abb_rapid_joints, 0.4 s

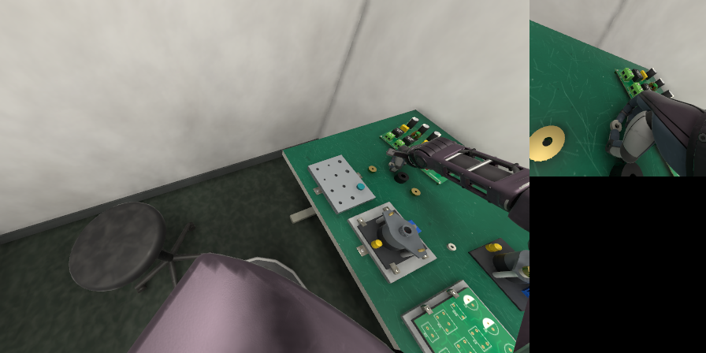R joints 88 29 -117 66 67 -36 55, 659 -164 747, 0 0 -100, 100 4 0, 6, tips 14 25 90, 15 51 91, 5 36 58, -8 35 52, -18 34 46. Torso joints 546. Base. Camera 110 34 1254, 47 28 -84, 51 -86 0
MoveAbsJ [88.2,29.3,-117.4,66.0,67.3,-35.8,55.2], vmax, fine, tool0;
g_MoveTo 5.9;
Set_thumb [14.5,25.1,89.9];
Set_index [15.1,50.8,90.7];
Set_middle [4.9,36.4,58.0];
Set_ring [-8.3,34.6,51.5];
Set_little [-18.1,33.8,46.4];
Set_torso [546.3];
Set_base [0.0,0.0,0.0];

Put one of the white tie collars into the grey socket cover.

MoveAbsJ [90.4,30.4,-116.7,68.3,68.3,-38.2,54.5], vmax, fine, tool0;
g_MoveTo 4.1;
Set_thumb [14.2,25.7,89.7];
Set_index [15.2,48.3,90.1];
Set_middle [4.9,36.4,57.9];
Set_ring [-8.3,34.2,51.8];
Set_little [-17.9,33.3,46.6];
